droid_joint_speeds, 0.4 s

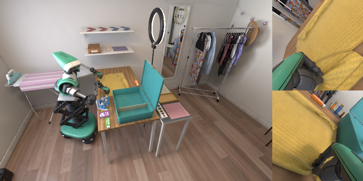R joints 77 34 -83 118 31 -87 81, 487 -24 796, 2 0 -100, 100 0 2, 0, tips 14 38 125, 22 50 125, 8 51 126, -12 47 122, -28 49 109. L joints 68 106 -81 130 40 -42 51, 421 434 797, 3 20 -98, -100 -5 -5, 0, tips 15 -39 125, 21 -51 126, 3 -47 125, -13 -47 122, -28 -49 110. Torso joints 176. Base. Camera 470 -1548 1895, 23 78 -58, 96 -27 2

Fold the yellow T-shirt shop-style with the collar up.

[0.02, 0.01, 0.03, 0.02, 0.03, -0.02, -0.01, 1.00, 0.000, 0.000, 0.000, 0.000, 0.000, 0.000, 0.000, 0.000, 0.000, 0.000, 0.000, 0.000, 0.000, 0.000, 0.000, 0.02, 0.03, 0.09, 0.03, 0.13, -0.06, -0.09, 1.00, 0.000, 0.000, 0.000, 0.000, 0.000, 0.000, 0.000, 0.000, 0.000, 0.000, 0.000, 0.000, 0.000, 0.000, 0.000, 0.000, 0.000, 0.000, 0.000]
